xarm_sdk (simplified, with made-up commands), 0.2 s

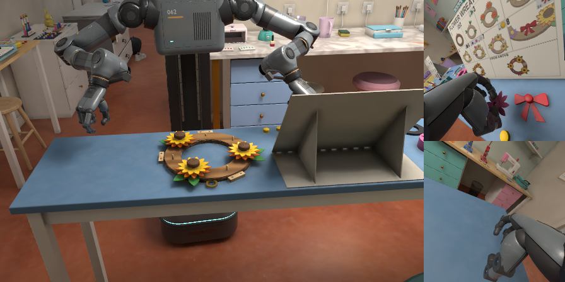R 488 -354 84, 1 0 -100, 82 -57 1, 26, tips 17 17 107, 27 76 109, 6 43 75, -13 40 67. L 512 340 66, 1 0 -100, -76 -65 -1, 6, tips 17 -30 107, 25 -61 108, 6 -45 63, -14 -42 57. Base. Camera 1541 -133 603, -86 13 -49, 16 99 -2
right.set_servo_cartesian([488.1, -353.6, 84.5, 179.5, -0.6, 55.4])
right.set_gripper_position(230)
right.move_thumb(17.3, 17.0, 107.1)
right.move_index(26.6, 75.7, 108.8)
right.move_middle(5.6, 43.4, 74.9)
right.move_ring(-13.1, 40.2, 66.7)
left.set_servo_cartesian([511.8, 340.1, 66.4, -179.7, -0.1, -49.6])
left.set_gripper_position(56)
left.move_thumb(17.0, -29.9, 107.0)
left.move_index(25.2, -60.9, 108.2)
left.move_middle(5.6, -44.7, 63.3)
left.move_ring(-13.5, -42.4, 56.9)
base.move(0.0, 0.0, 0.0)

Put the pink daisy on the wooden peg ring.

right.set_servo_cartesian([488.0, -353.8, 84.3, 179.5, -0.6, 55.4])
right.set_gripper_position(234)
right.move_thumb(17.4, 17.0, 107.0)
right.move_index(26.2, 75.5, 108.8)
right.move_middle(5.6, 43.4, 75.0)
right.move_ring(-13.2, 40.2, 66.2)
left.set_servo_cartesian([531.3, 292.6, 73.8, -179.7, -0.1, -52.6])
left.set_gripper_position(0)
left.move_thumb(18.2, -35.9, 105.1)
left.move_index(25.3, -54.2, 105.0)
left.move_middle(5.6, -44.7, 63.2)
left.move_ring(-13.3, -42.0, 57.2)
